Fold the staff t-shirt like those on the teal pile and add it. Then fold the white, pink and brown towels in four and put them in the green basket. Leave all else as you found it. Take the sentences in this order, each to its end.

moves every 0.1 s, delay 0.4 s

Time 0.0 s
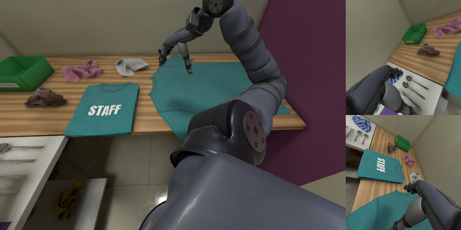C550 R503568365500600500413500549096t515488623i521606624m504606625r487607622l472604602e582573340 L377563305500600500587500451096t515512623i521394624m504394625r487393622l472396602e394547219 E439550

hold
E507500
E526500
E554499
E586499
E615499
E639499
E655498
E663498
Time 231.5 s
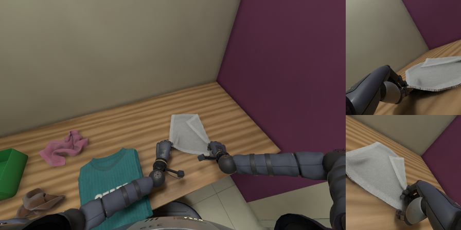C552 R554685328495599510514491599027t515526624i521568625m504568625r487569622l473571609e617593279 L498681338520578559497561421000t517461624i522448626m503455624r488453622l472452609e423633249 E500552

hold
R500502500
R500506500
R500508500
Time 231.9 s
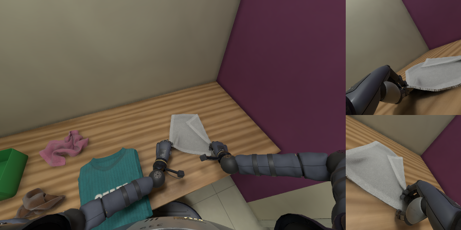C552 R555685328495599510514491599027t515526624i521568625m504568625r487569622l473571609e617593279 L498681338520578559497561421000t517461624i522448626m503455624r488453622l472452609e423633249 E500552

R500506500
R500506499
R500505499 L500501500
hold
R501504500t501499501
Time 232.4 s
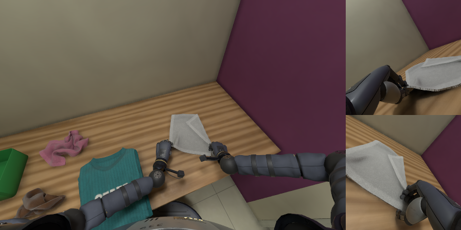C552 R555686329495599510514491599028t514525624i521568625m504568625r487569622l473571609e617594279 L498681338520578559497561421000t517461624i522448626m503455624r488453622l472452609e423633249 E500552

hold
Rm500500501
Rt501499501
hold
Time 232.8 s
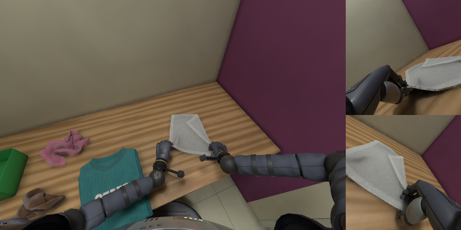C552 R555686329494599510514491599027t514526624i521568625m504568625r487569622l473571609e617594279 L498681338520578559497561421000t517461624i522448626m503455624r488453622l472452609e423633249 E500552

Rt502499500
Rt501506500i500495500m500494500r500495500l500495500
hold
R500504499i500495500m500494500r500495500l500495500
Rt500507499i500495500m500494499r500495500l500495500
Rt500507499i500495500m500494499r500495500l500495500
Ri500494500m500494500r500495500l500495500
Rt500505500i500494500m500495500r500495500l500495500
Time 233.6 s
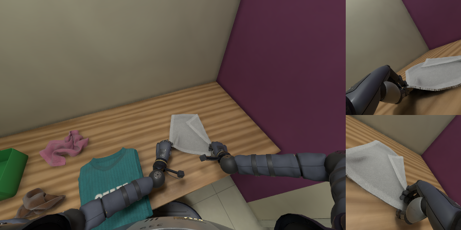C552 R555686329494599510514491599021t515528625i521564625m504563626r487565622l472567609e617594279 L498681338520578559497561421000t517461624i522448626m503455624r488453622l472452609e423633249 E500552

Rt500504500i500494500m500495500r500495500l500495500
R500504498t500505500i500494500m500495500r500495500l500494500
R500505498t500506500i500493500m500495500r500495500l500494500
Rt500507499i500495499m500494500r500495500l500494500
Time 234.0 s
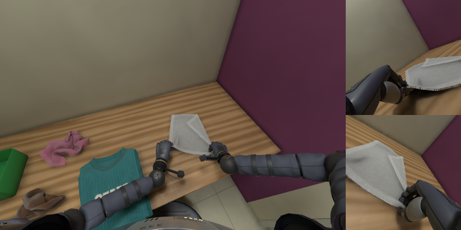C552 R555686329495599510514490599009t515534624i521558626m504557625r487559622l472561609e617594279 L498681338520578559497561421000t517461624i522448626m503455624r488453622l472452609e423633249 E500552

Rt500504499i500498499m500494500r500495500l501494500
Rt500507498i500496499m500498499r500495500
R501505497t502523492i499488495m501496497
Rt504537484i498481492m501493495
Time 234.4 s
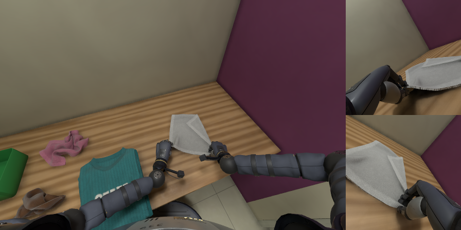C552 R555686329495599511514490599003t515535626i521554627m504553626r487553622l472554609e617594279 L498681338520578559497561421000t517461624i522448626m503455624r488453622l472452609e423633249 E500552

Rt506545475i497475487m501489493
Rt506543476
hold
Rm503489494
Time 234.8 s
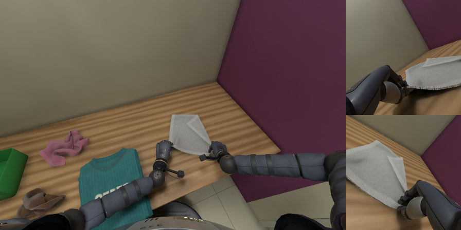C552 R555686329495599511514490599000t515537625i522551626m504551626r487547622l473549609e617594279 L498681338520578559497561421000t517461624i522448626m503455624r488453622l472452609e423633249 E500552

hold
hold
hold
hold
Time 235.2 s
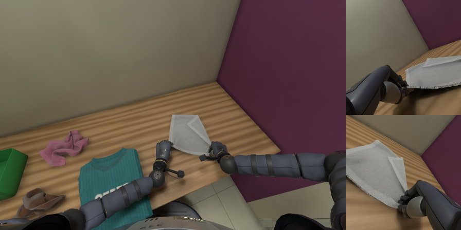C552 R555686329494599511514490599000t515539625i521552626m502551625r487547622l473549609e617594279 L498681338520578559497561421000t517461624i522448626m503455624r488453622l472452609e423633249 E500552

hold
hold
hold
hold
hold
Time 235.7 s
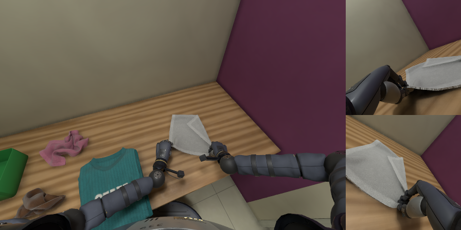C552 R555686329494599511514490599000t517539625i522552626m508552626r487547622l473549609e617594279 L498681338520578559497561421000t517461624i522448626m503455624r488453622l472452609e423633249 E500552

hold
R501504499
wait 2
R501498500 L500495502499500501500
R501491501500501500500 L500490504497500501500
R501485504501501501500 L501486505495500501500
R500481505 L501483505495500501500
R500477505501500501500 L501479505494500501500
R501475506502500501500e508486500 L501477506493501501500
R501473507502500501500e508484501 L501475508493501501500
R501471508501501501500 L501474509493501501500
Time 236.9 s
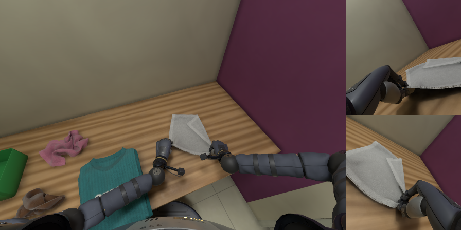C552 R555681330494599511515490598000t517539625i522552626m508552626r487547622l473549609e619591278 L498676339519581555496557418000t517461624i522448626m503455624r488453622l472452609e422632250 E500552

R501468509501500501500 L502471509493501501500e495493522
R501467510502500500500 L502469510494501501500e497492524
R501466511 L502467511494501501500e499492524
R502466512501500500500 L501466513494501501500e501492525
